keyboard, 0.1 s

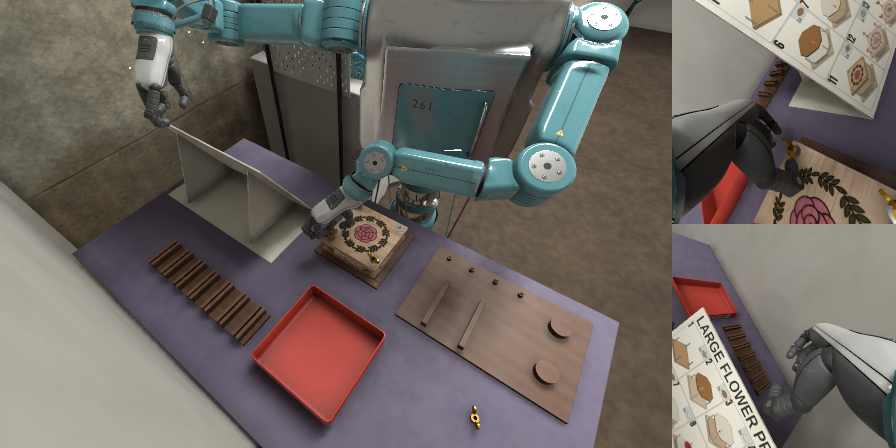R -313 332 543, 0 100 0, -20 0 -98, 29, tips 16 17 107, 16 77 107, 6 44 74. L -33 597 467, 0 100 0, 92 0 40, 30, tips 16 -16 107, 16 -77 108, 6 -43 74. Base. Camera 656, -3 77 64, 100 3 0

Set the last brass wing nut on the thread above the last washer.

L> d4 r14 s5 q1
